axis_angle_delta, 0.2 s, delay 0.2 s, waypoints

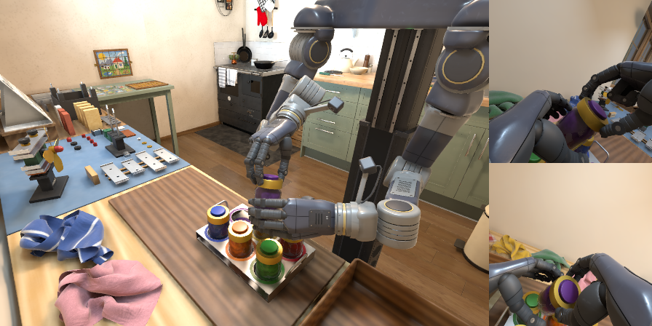R 436 23 235, 33 28 -90, 94 -1 34, 50, tips 17 15 124, 23 80 125, 6 79 125, -10 43 56, -22 42 51. L 450 45 186, 6 -92 -39, -95 7 -31, 76, tips 15 -1 125, 21 -92 125, 4 -92 126, -13 -93 121, -27 -94 107. Base. Camera 757 375 524, -52 -72 -47, -81 59 0

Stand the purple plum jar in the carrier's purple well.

right position: -0.7 -4.4 0.0; rotation: -0.53 0.12 0.84 19.0; gripper: 3.4; thumb: 0.2 3.6 -1.0; index: -0.1 -1.8 -0.3; middle: 0.1 -1.6 -0.4; ring: 0.0 0.0 0.0; little: 0.1 -0.1 0.1
left position: -0.8 9.2 2.0; rotation: -0.32 -0.58 0.75 0.8; gripper: 7.6; thumb: 0.0 0.1 0.0; index: 0.0 0.0 0.0; middle: 0.0 0.0 0.0; ring: 0.0 0.0 0.0; little: 0.0 0.0 0.0
base: 0.0 0.0 0.0
